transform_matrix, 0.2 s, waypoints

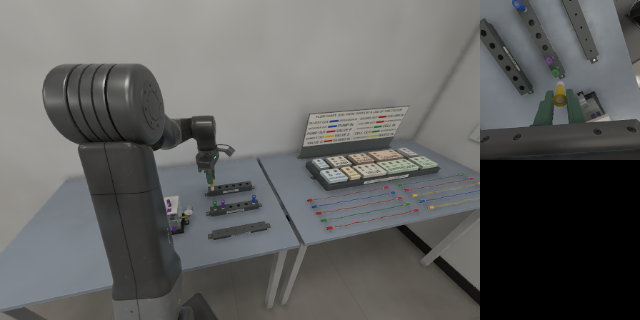R 391 -349 219, 0 -1 -100, -61 79 -1, 18. Base. Camera -103 -61 691, 62 -55 -56, -67 -74 0
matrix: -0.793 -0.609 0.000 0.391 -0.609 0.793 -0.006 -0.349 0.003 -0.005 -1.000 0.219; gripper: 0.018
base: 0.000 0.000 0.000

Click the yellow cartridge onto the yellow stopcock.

matrix: -0.793 -0.610 0.002 0.413 -0.610 0.793 -0.001 -0.299 -0.001 -0.002 -1.000 0.234; gripper: 0.000
